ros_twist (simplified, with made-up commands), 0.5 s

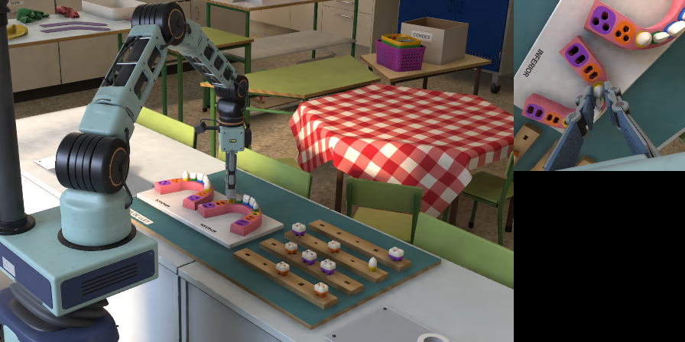R 567 229 89, 0 0 -100, 58 81 0, 17. Base. Camera -650 -1184 882, 63 68 -37, 74 -67 2

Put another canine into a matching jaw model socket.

twist: {linear: {x: 0.000, y: 0.001, z: -0.020}, angular: {x: 0.00, y: 0.00, z: 0.00}}
gripper: {position: 0.011}
cmd_vel: {linear: {x: 0.000, y: 0.000}, angular: {z: 0.000}}
